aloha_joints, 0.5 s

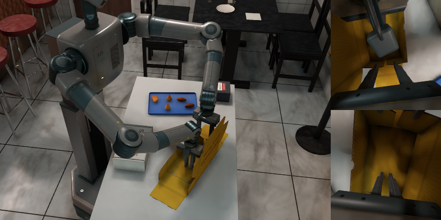R joints 70 16 -99 81 73 -73 -21, 608 -39 15, 0 0 -100, 100 0 0, 19. L joints 92 23 -123 94 89 -58 -21, 607 123 87, 1 0 -100, -100 2 -1, 56. Torso joints 809. Base. Camera 1052 -1014 1371, -38 63 -67, 85 52 0
[1.609, 0.400, -2.139, 1.632, 1.559, -1.011, -0.365, 0.44, 1.228, 0.280, -1.729, 1.416, 1.269, -1.279, -0.362, 0.15, 0.809, 0.000, 0.000, 0.000]

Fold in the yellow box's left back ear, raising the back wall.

[1.585, 0.389, -2.141, 1.605, 1.569, -1.010, -0.382, 0.36, 1.210, 0.273, -1.737, 1.390, 1.265, -1.260, -0.384, 0.16, 0.807, 0.000, 0.000, 0.000]
